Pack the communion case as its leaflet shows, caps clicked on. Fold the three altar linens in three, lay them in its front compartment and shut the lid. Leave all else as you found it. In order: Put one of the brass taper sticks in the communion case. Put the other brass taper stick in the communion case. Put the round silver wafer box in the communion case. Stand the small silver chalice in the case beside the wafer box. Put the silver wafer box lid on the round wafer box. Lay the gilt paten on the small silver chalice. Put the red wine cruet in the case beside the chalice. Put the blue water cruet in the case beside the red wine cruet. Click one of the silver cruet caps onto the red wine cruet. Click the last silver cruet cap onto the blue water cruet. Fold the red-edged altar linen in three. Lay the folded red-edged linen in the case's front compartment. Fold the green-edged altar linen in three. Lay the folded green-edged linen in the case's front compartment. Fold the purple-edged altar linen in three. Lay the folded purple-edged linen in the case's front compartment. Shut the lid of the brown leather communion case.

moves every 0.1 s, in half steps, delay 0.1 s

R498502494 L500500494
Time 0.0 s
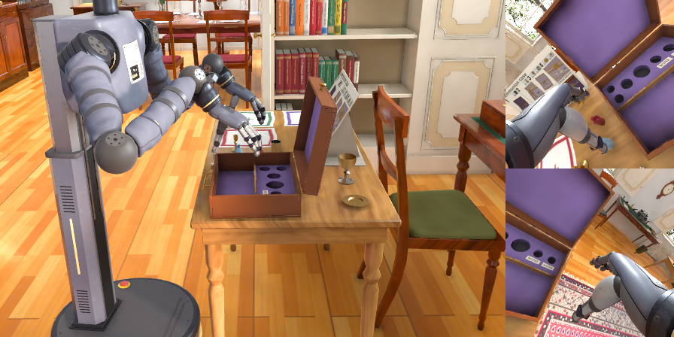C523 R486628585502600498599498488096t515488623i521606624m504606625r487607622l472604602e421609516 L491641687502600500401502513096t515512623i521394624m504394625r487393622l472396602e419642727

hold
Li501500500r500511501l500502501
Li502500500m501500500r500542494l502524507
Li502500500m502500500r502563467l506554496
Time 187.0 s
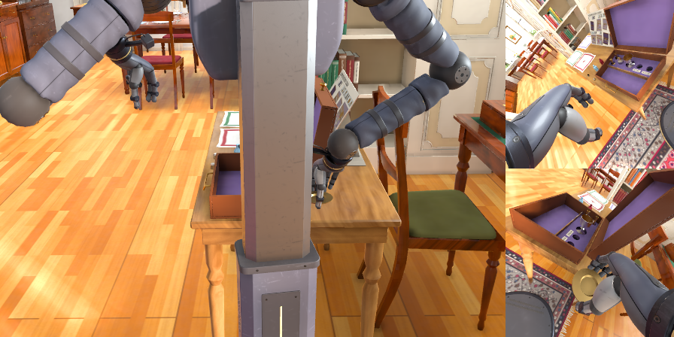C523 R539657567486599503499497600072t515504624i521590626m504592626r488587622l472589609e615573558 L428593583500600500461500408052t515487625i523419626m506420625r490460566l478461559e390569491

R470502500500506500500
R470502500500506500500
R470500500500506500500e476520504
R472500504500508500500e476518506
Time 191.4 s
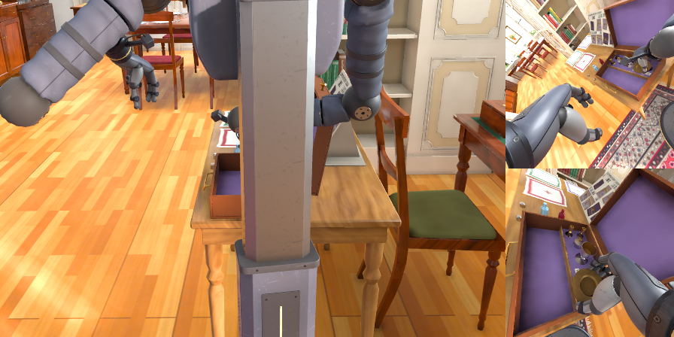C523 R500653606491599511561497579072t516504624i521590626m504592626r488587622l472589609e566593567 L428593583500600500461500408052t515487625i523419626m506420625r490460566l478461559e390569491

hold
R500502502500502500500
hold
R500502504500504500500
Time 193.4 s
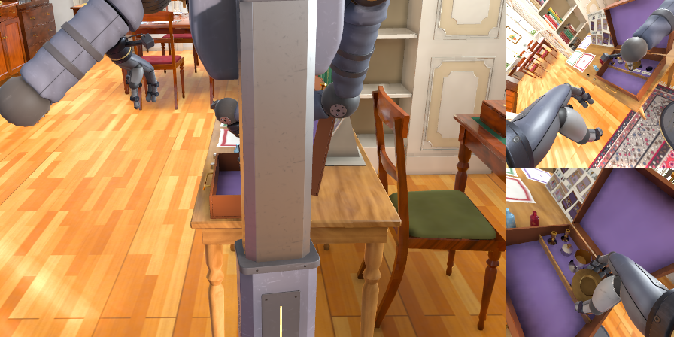C523 R499652619495599514587497550072t516503624i521590626m504592626r488587622l472589609e552592570 L428593583500600500461500408052t515487625i523419626m506420625r490460566l478461559e390569491

R500500516500512500500
R502500516500512500500
R506500516500514500500
R510502516500514500500
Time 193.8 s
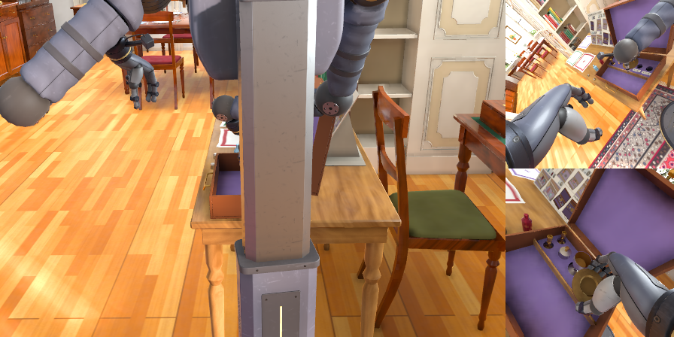C523 R500651623497599514591497541072t514503624i521590626m504592625r488587622l472589609e549591571 L428593583500600500461500408052t515487625i523419626m506420625r490460566l478461559e390569491

R514502514500514500500t501517500
R514502514502514500500
R514502514500512500500
R516502514500512500500
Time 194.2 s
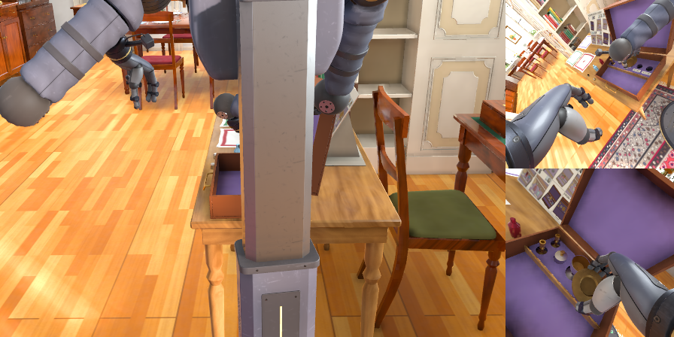C523 R503651626498599514595497531072t515503624i521590626m504592625r488587622l472589609e548591572 L428593583500600500461500408052t515487625i523419626m506420625r490460566l478461559e390569491

R516502514500514500500
R516504516500514498500
R514502516500514498500
R514502514500514500500
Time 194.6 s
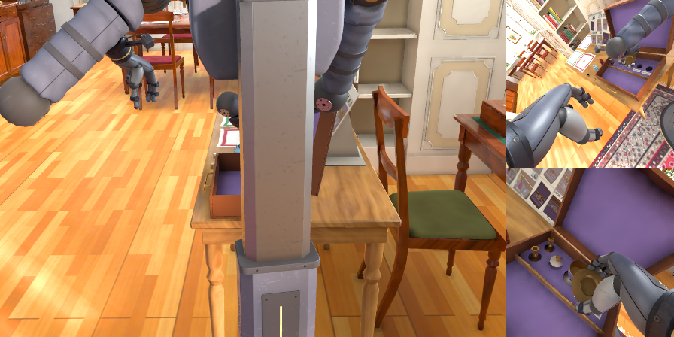C523 R507652629500599514598497521072t515503624i521590626m504592625r488587622l472589609e547590574 L428593583500600500461500408052t515487625i523419626m506420625r490460566l478461559e390569491

R514502514500512500500
R514502514500512500500e502492516
R514502514500514500500e504490522
R516502514500514500500e504490520
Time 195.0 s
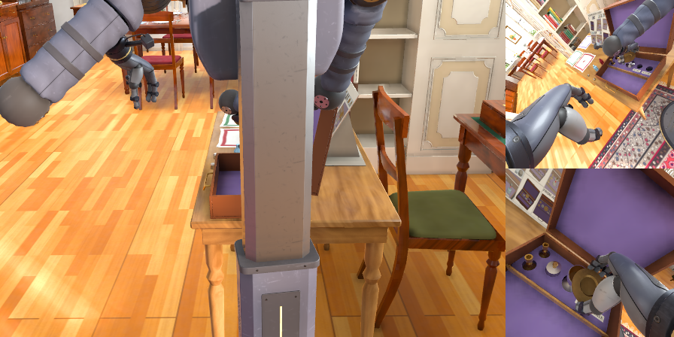C523 R510652632502599514599497511072t515503624i521590626m504592625r488587622l472589609e546588577 L428593583500600500461500408052t515487625i523419626m506420625r490460566l478461559e390569491

R514502516500514500500e502490516
R516502516500514500500e500490514
R514502514500512500500
R514504514500512500500t502516500i499492500r500498500
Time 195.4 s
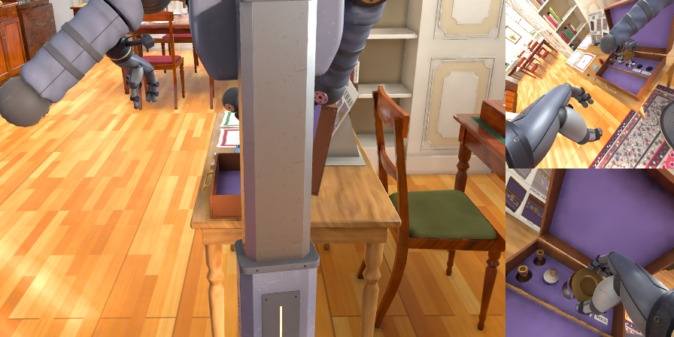C523 R514652635503599514600497501072t515503624i521590626m504592625r488587622l472589609e546586579 L428593583500600500461500408052t515487625i523419626m506420625r490460566l478461559e390569491

R514504514500514500500e500488516
R512504514500512500500e502488520
R510508510500508500500e502490516
R506514506500504500500e500492510
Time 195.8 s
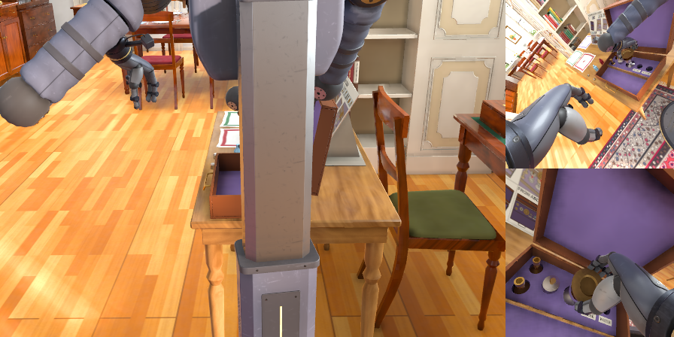C523 R516653638504599514600497492072t516503625i521590626m504592625r488587622l472589609e545584583 L428593583500600500461500408052t515487625i523419626m506420625r490460566l478461559e390569491

R502516502500502500500e498494508
R500514500t499516500m501495500e500494508
R500510500e502494508
hold
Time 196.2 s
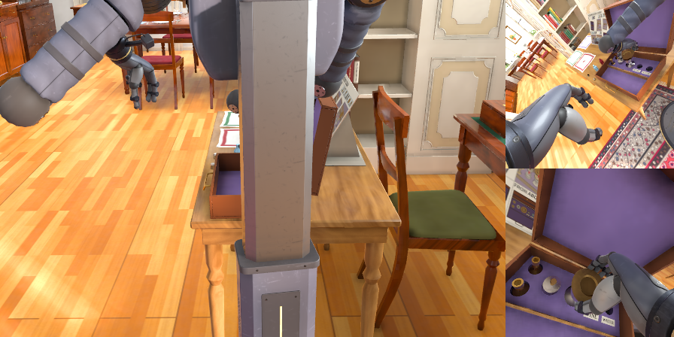C523 R517655638505599514600497491072t516503625i521590626m504592625r488587622l472589609e545582584 L428593583500600500461500408052t515487625i523419626m506420625r490460566l478461559e390569491

hold
hold
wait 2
R498504500e504496508
R498506500e504494510
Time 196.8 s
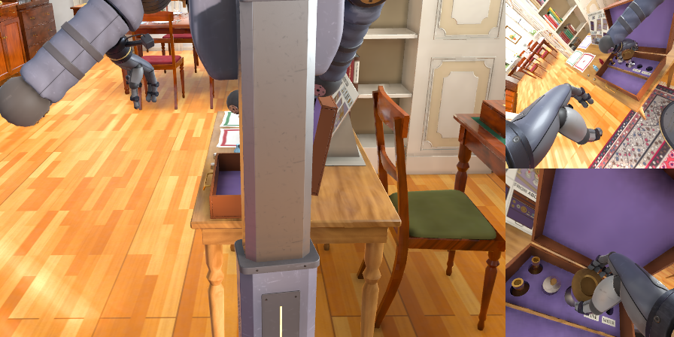C523 R517655638504599514600497491072t516503625i521590626m504592625r488587622l472589609e545582585 L428593583500600500461500408052t515487625i523419626m506420625r490460566l478461559e390569491

R498506500e502496508
R498506500
R496506500
R498508498
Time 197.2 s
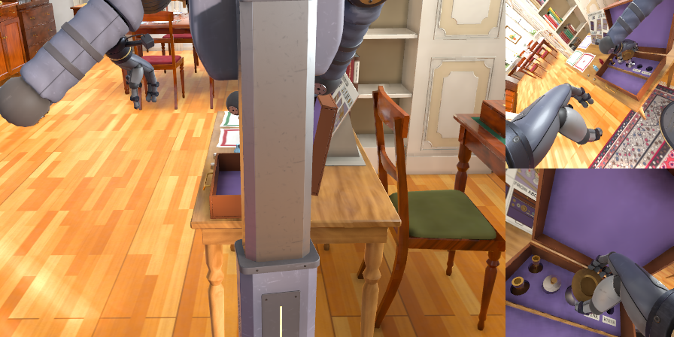C523 R516656638504599514600497491072t516503625i521590626m504592625r488587622l472589609e544581586 L428593583500600500461500408052t515487625i523419626m506420625r490460566l478461559e390569491

R498510500e502494506
R500512500e502492510
R500510502e502494508
R500510500e502496506
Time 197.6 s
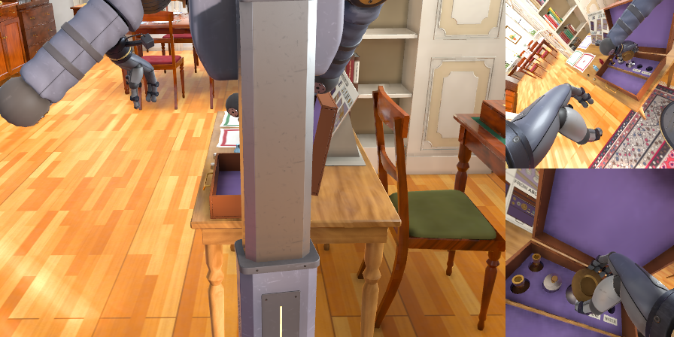C523 R516658638504599514600497491072t516503625i521590626m504592625r488587622l472589609e543580587 L428593583500600500461500408052t515487625i523419626m506420625r490460566l478461559e390569491

R500510500e500494506
R500510500e500494506
R500508500t498516500e500494506
R500508502e502494506
